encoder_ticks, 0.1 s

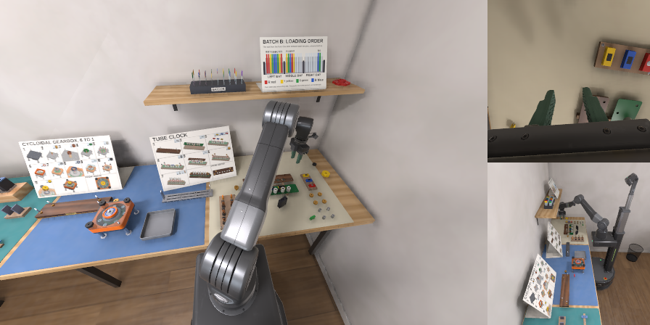R joints 33 64 45 0 71 43, 602 -430 96, 0 1 -100, -97 -23 0, 41. Torso joints 495. Base. Head -9 41. Camera -84 -15 723, 74 -11 -66, -15 -99 0
2424,2775,2564,2052,2855,2543,41,495,0,0,2048,1951,2519

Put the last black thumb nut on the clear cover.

2438,2832,2458,2047,2902,2559,41,495,0,0,2048,1951,2519
